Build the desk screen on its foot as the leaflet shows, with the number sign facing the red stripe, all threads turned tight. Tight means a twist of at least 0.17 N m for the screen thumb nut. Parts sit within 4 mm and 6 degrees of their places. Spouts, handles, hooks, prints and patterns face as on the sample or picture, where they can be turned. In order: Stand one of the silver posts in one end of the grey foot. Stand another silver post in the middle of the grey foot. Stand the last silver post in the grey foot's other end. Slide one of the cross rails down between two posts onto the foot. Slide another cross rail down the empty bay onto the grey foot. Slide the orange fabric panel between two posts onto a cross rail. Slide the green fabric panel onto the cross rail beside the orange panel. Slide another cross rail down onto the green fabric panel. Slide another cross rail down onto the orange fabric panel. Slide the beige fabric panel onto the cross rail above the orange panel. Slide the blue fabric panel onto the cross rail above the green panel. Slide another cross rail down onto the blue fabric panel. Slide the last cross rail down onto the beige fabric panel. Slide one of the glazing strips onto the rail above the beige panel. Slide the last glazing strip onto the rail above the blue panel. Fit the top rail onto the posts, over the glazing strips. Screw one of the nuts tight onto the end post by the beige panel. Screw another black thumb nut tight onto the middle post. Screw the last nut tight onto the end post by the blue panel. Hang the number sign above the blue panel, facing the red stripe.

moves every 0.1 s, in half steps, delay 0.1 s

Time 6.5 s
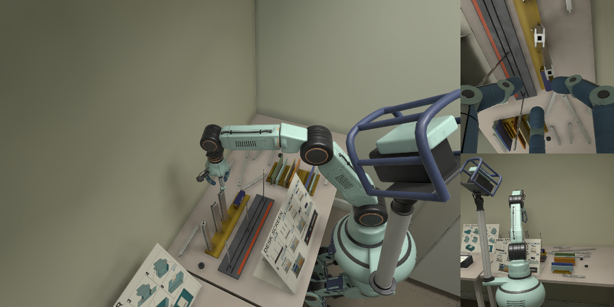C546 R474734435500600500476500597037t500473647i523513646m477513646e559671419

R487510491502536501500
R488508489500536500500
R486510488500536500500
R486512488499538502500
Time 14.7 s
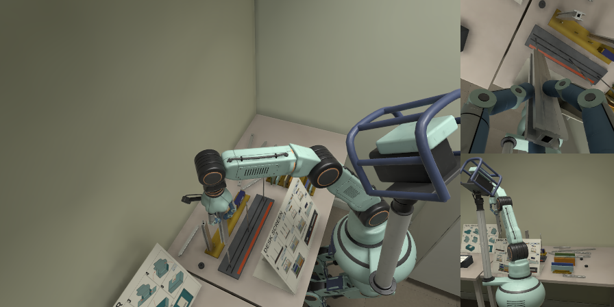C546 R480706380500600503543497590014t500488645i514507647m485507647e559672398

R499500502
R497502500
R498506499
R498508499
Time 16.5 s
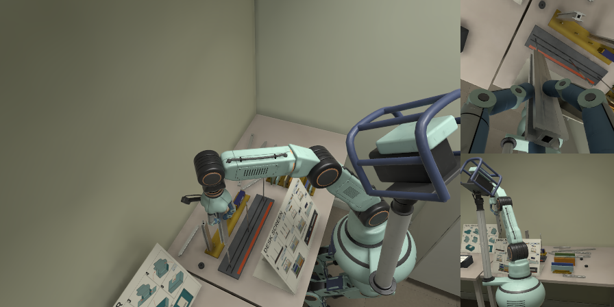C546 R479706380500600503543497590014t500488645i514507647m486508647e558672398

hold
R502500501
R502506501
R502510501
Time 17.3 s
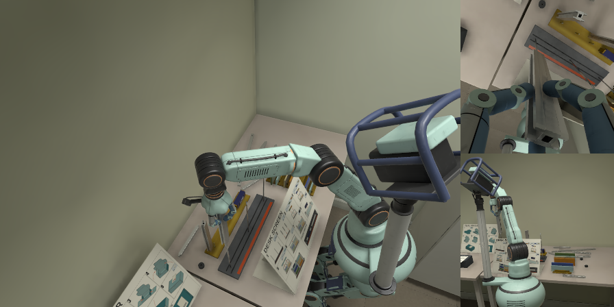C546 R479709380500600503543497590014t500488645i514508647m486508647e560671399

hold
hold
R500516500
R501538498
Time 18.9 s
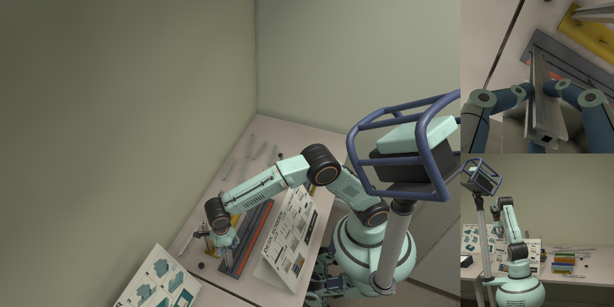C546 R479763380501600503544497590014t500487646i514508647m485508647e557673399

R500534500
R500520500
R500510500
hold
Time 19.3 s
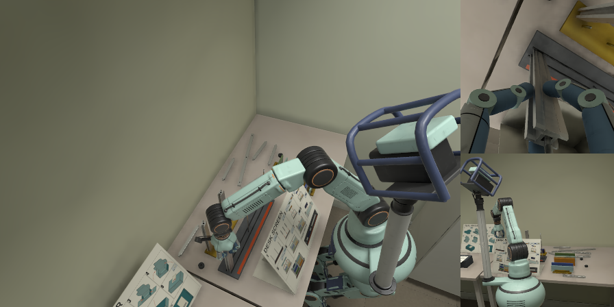C546 R479768380500600503544497590014t500488646i514508647m485508647e556674399

hold
Rt500502499i491498496m510497496
Rt500501500i499500500m501500500
Rt500498500i502501500m498501500
Rt500496500i503502500m497502500
Rt500488500i508505499m492505499
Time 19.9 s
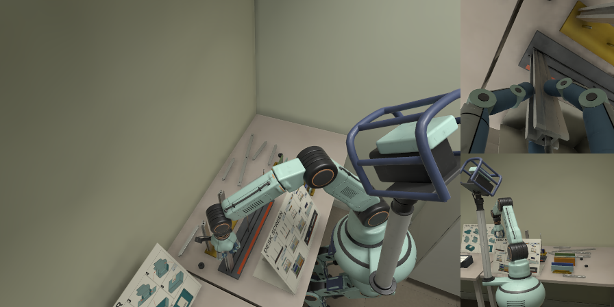C546 R479769380500600503544497590018t500486646i516509647m483509647e556674399

Rt500487500i510506499m491506499
Rt500491501i506504500m494504500
hold
hold
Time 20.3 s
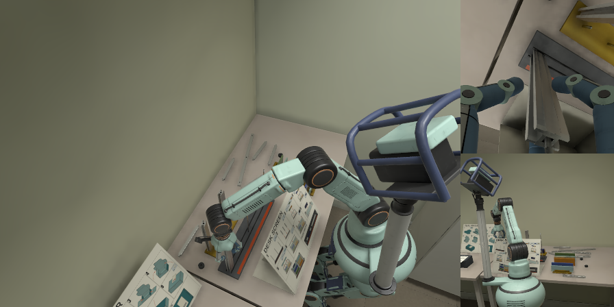C546 R479769380501600503544497590039t500474647i524514647m476514647e556674399

Rm501500500
R500490500
R500476500
R500458500
R500436500
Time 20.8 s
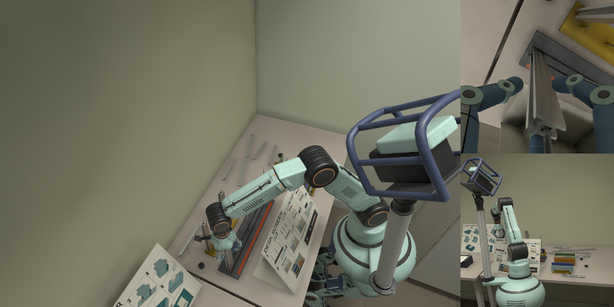C546 R479764380501600503544497590038t500473647i524514647m476514647e557673399

R494418505
R487414515500498500500
R471426534500494500500
R453446552498490499500
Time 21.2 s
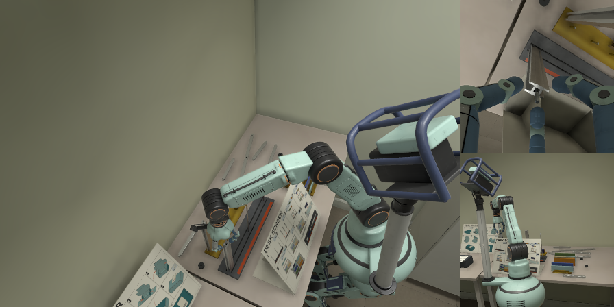C546 R477748382500600503542498591038t500474647i524514647m477514647e560671400

R440470563498488499500
R434488569497484500500
R436506565497480500500
R441524559497476500500
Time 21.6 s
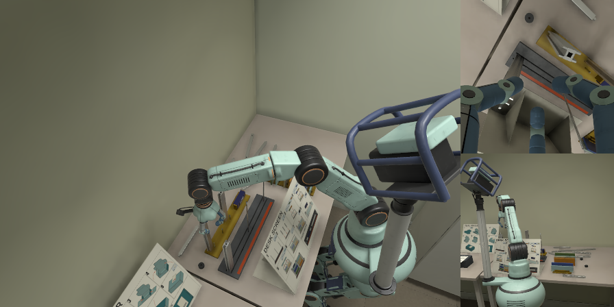C546 R463742398500600500530500595038t500474647i524514647m477514647e548680405

R455534542499480502500
R475536521499490502500
R491524506499496502500
R499512502
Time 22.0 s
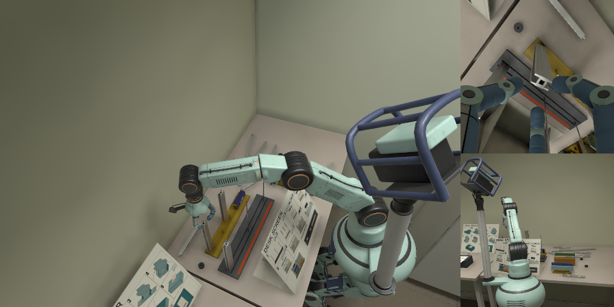C546 R456749404500600499521501598038t500474647i524514647m477514647e543687407

hold
hold
hold
R500514500
R500528500
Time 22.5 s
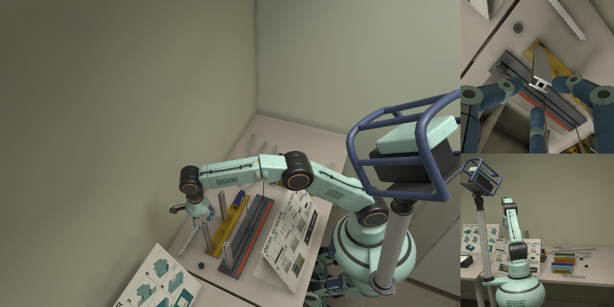C546 R456750404499600499521501598038t500474647i524514647m477514647e543687407

R500538500
R500540500500498500500
R500538500
R500538500
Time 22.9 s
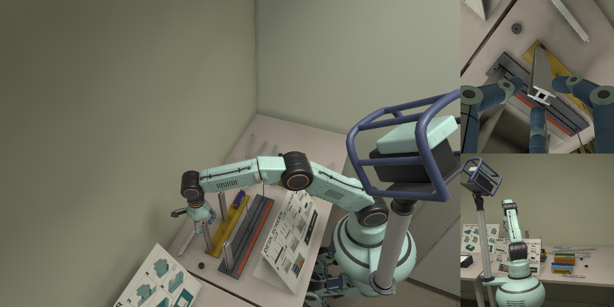C546 R456758404500600499520501598038t500474647i524514647m477514647e542688408

R499538502
R500538500
R500536500
R500530500
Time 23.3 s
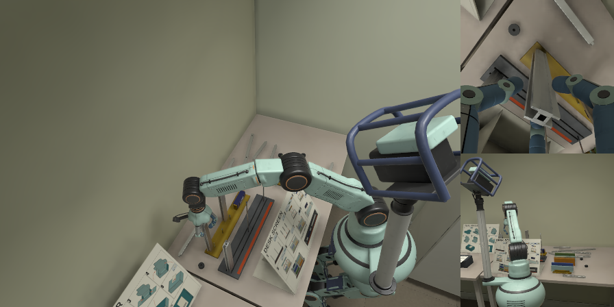C546 R456765404500600499520501598038t500474647i524514647m477514647e541689408

R500516500
R500506500
hold
hold
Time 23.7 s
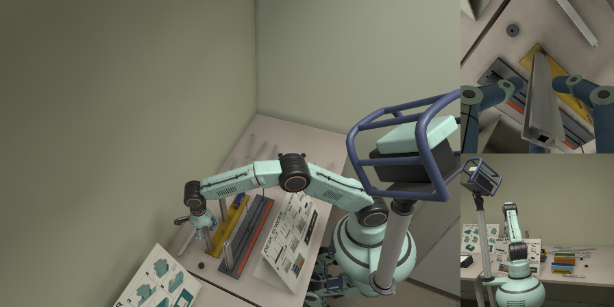C546 R456769404499600499520501598038t500474647i524514647m477514647e541690408

Rt500506500i495497500m505497500
hold
Rt500506500
Rt500506500i495497500m505497500
Rt500506500i495497500m505497500
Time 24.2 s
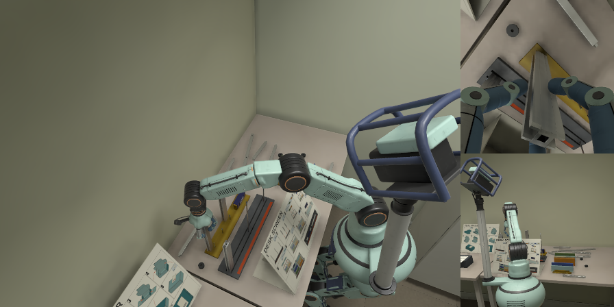C546 R456769404499600499520501598027t500480647i519511647m481511647e541690408

Rt500506500i495497500m505497500
Rt500506500i495497500m505497500
Rt500503500i499500500m501500500
Rt500504498i494497497m506496497
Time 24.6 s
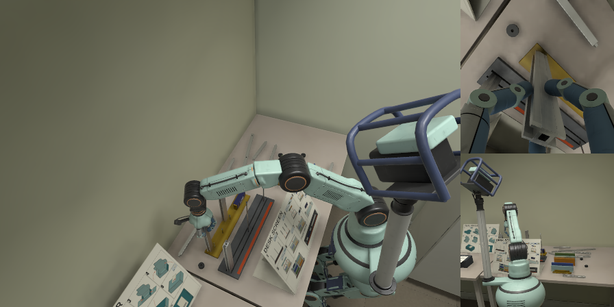C546 R456769404499600499520501598018t500486648i516509648m484509648e541689408

Rt500508495i488493493m512493493
Rt500510494i484491491m516491491
Ri485492492
hold
hold
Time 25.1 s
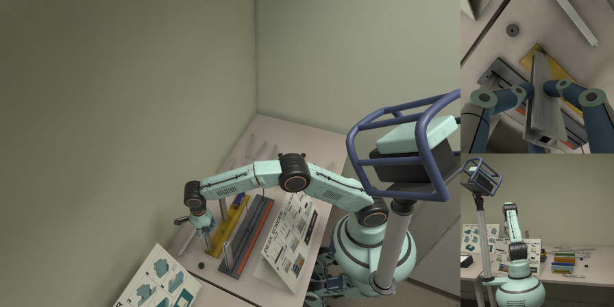C546 R456769404499600499520501598014t500488646i514508646m486508647e541690408

R500482500m515493492
R500462500
R504438501
R509420504500502500500
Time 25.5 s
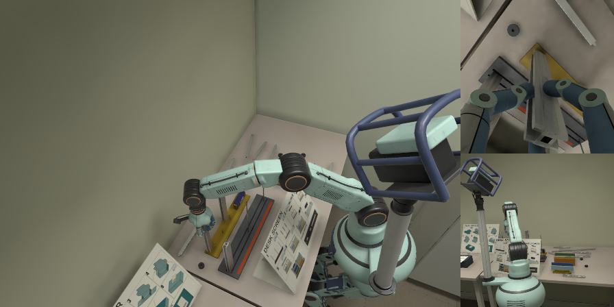C546 R456764404500600499520501598014t500488646i515508646m486508647e542688408

R522408511500504500500
R536408515500506500500
R543406518501506498500
R548408519501506498500
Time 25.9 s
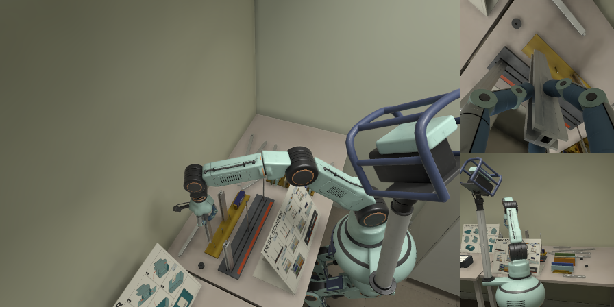C546 R462745406499600499523501597014t500488646i515508646m486508647e550679409

R548410519500506500500
R548410519500506500500
R548408522501506498500t500508496i485494492
R548410522501506498500
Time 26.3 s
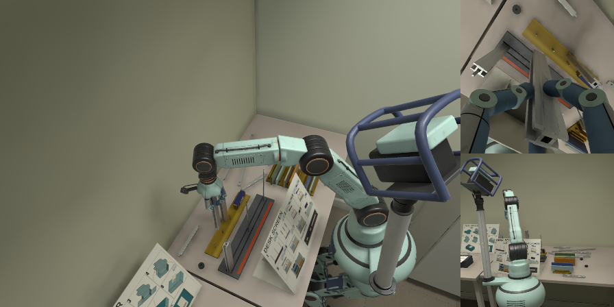C546 R472725411499600499527501596014t500488646i515508646m486508647e560670411

R551410522500506500500
R555412522500508500500
R559416525501508498500
R562426527501510498500m516494492
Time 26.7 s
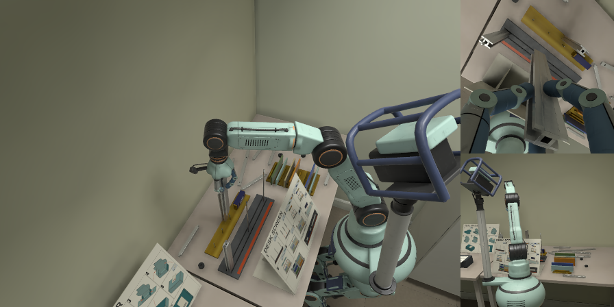C546 R484705415498600500533501595014t500488646i514508646m486508647e570664412

R571450531500512500500
R574478531500514500500
R554506521500512500500
R526524511501510498500
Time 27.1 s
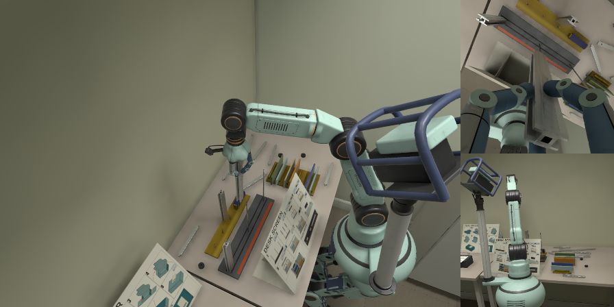C546 R499697422498600500541501591014t500488646i514508646m486508647e584657414

R507520505501506498500
hold
hold
hold
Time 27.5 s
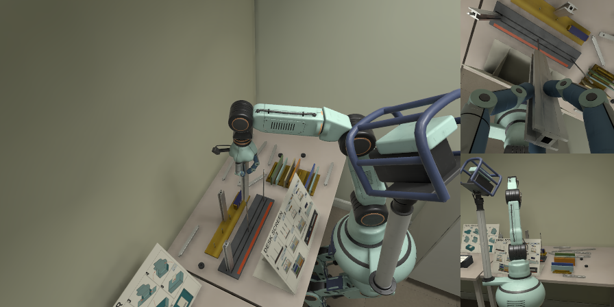C546 R501700422498600500544500590014t500488646i514508646m486508647e586656413

R501510498
R501522498503500500500
R500526500504500498500
R500522500
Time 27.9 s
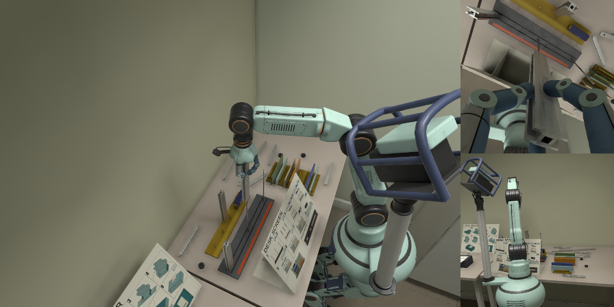C546 R501704422499600502544499590014t500488646i514508646m486508647e586656413

R500514500t500507496i484495492m516494491
hold
hold
hold
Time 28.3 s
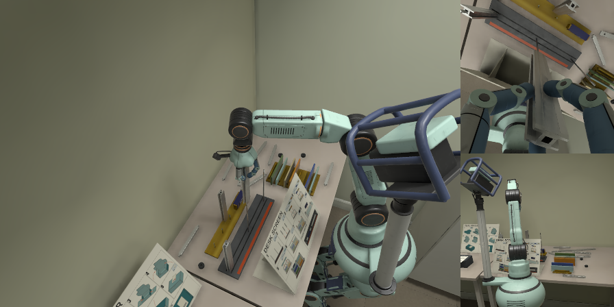C546 R501706422499600502544498590014t500488645i514508646m486508646e586656413

hold
R499500502
R499504502
R500508500
R500510500
